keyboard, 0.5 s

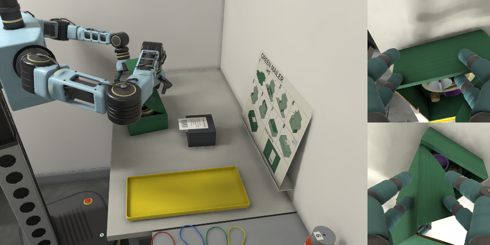R -120 649 1099, -4 94 35, -69 23 -68, 39, tips 18 -28 131, 19 27 131, -19 28 131, -19 -30 132. L -263 758 1342, 15 94 -30, 99 -13 9, 70, tips 18 43 131, 19 -43 131, -19 -44 131, -19 44 131. Base. Camera 1615, -1 59 81, 100 1 0

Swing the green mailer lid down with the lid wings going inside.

R> a17 f10 s6 i1 l3 ring 0 4 -1 L> ring 0 -1 0
